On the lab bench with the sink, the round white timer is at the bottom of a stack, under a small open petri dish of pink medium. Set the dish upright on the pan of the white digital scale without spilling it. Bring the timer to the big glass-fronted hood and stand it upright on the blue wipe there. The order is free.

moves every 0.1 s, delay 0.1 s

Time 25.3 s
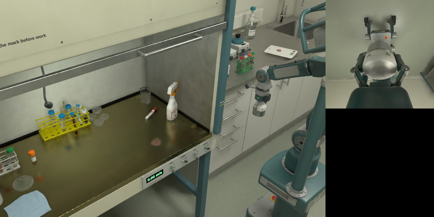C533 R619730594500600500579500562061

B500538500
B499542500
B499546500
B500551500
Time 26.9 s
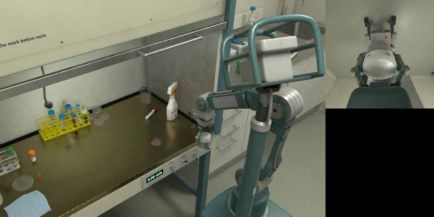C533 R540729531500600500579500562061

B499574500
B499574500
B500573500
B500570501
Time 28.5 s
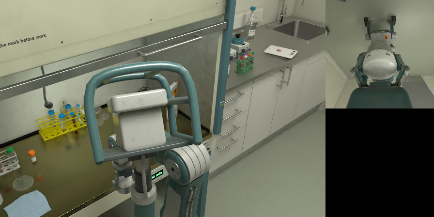C533 R460729467501600500579500562061

B500516500
B499511500
B500506500
hold
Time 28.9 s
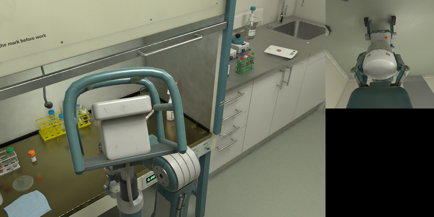C533 R454729463501600500579500562061

hold
hold
hold
hold
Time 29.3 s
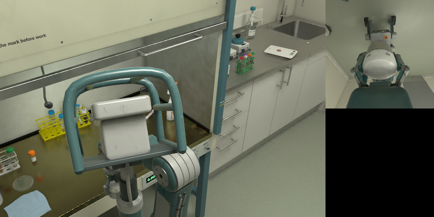C533 R454729463500600500579500562061

R495500501
R487502503
R475504506
R465507508
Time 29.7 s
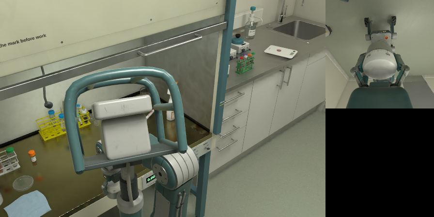C533 R451730463501600500579499562061

R456509511
R452510512
R450511512
R450511511
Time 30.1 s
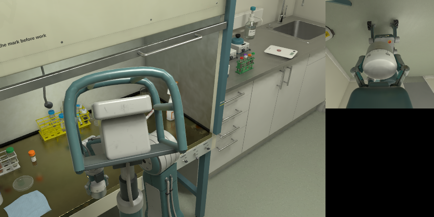C533 R433734467501600500579499562061

R450511512
R450510512
R450510512
R449511512
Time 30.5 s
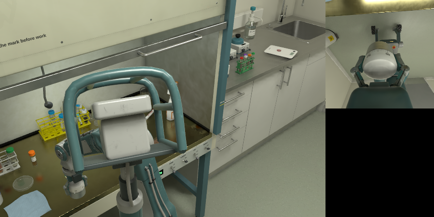C533 R411740472501600500579499562061

R450511512
R450510511
R451509512
R451510512
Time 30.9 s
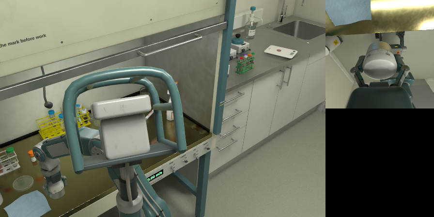C533 R388746477501600500579499562061

R450510512
R450511511
R452515511
R457521511
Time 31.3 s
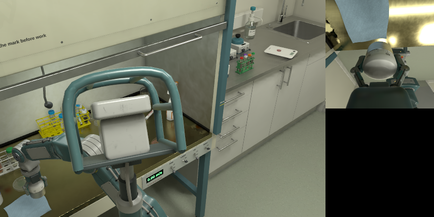C533 R364752482501600500579499562061

R467528509
R477533506
R489536503
R497536502
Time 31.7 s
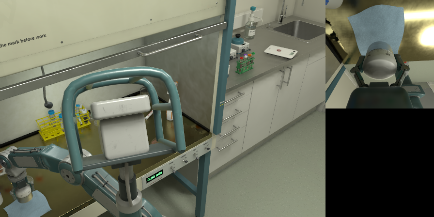C533 R351763485501600500578499562061

R501527501
R502516501
R502505500
hold
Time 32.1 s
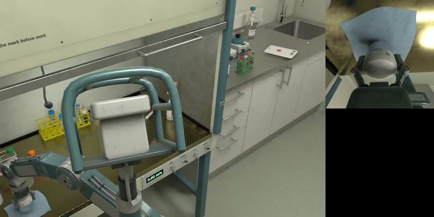C533 R350776486500600500579500562061

hold
R501498500
hold
R501499500
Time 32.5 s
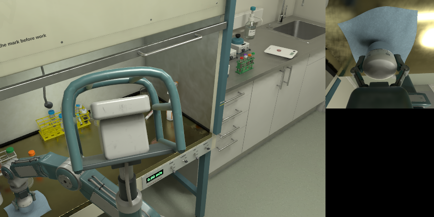C533 R350777486500600500579500562061

R501501500500500501500
R501502500
R502501500
R502501500
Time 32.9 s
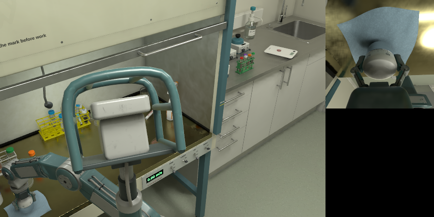C533 R350778486500600500579500562061

R502501500
R501501500
R501500500
R501498500
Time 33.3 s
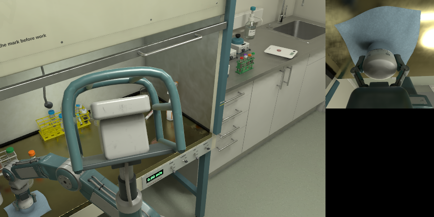C533 R350779486500600500579500562061

hold
hold
hold
hold
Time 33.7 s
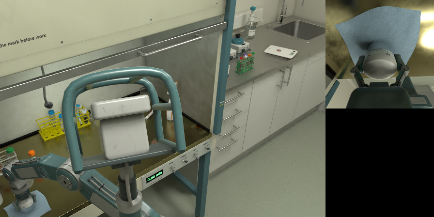C533 R350779486500600500579500562061

hold
R502498500500500500510
hold
hold
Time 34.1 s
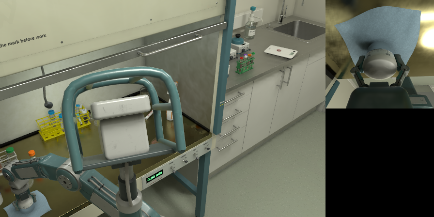C533 R350779486500600500579500562062

hold
hold
R501495499
R501489499
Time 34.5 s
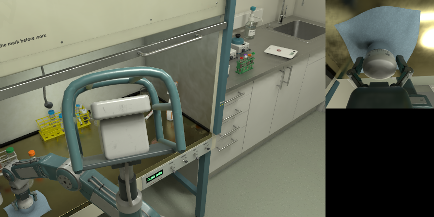C533 R350779486500600500579500562070

R501479500
R501469500
R502461500
R502458499
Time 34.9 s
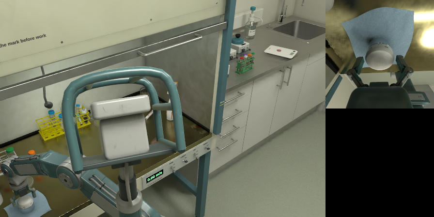C533 R350772486500600500579500562070

R506460497
R512463494
R521468490
R529475485
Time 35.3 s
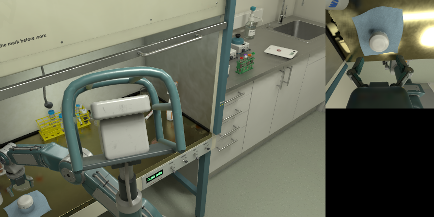C533 R352755485500600500579500562070

R534483483
R534489482
R528493486
R519495491
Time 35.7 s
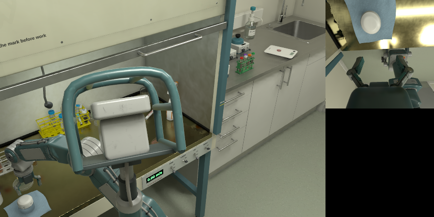C533 R365748478500600500579500562070

R510497495
R504498498
hold
hold
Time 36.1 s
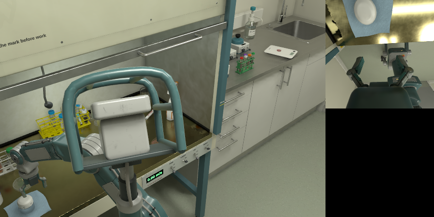C533 R370747475500600500579500562070

hold
hold
R502498501
hold
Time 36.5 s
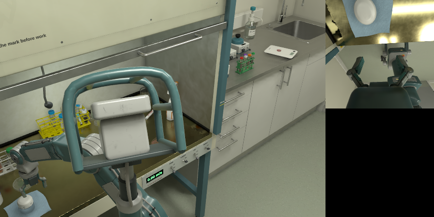C533 R370747475500600500579500562070

hold
hold
hold
hold
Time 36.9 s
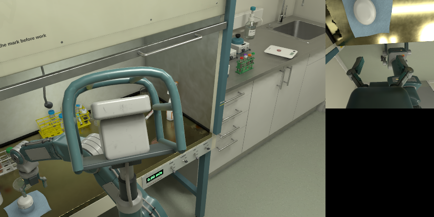C533 R370747475500600500579500562070

hold
hold
hold
hold
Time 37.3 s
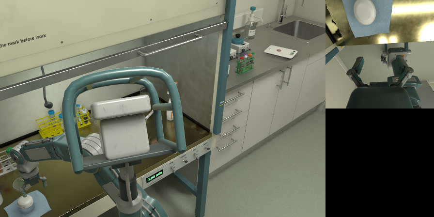C533 R370747476500600500579500562070

hold
hold
hold
hold
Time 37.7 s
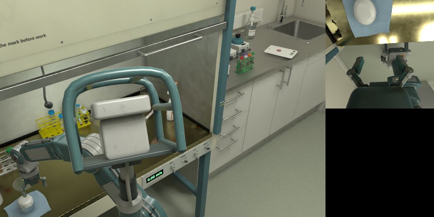C533 R370747476500600500579500562070

hold
hold
hold
hold
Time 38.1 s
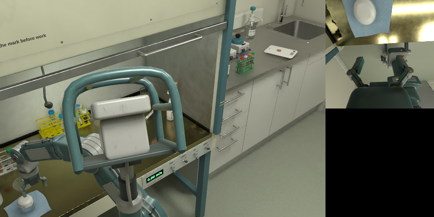C533 R370747476500600500579500562070

done
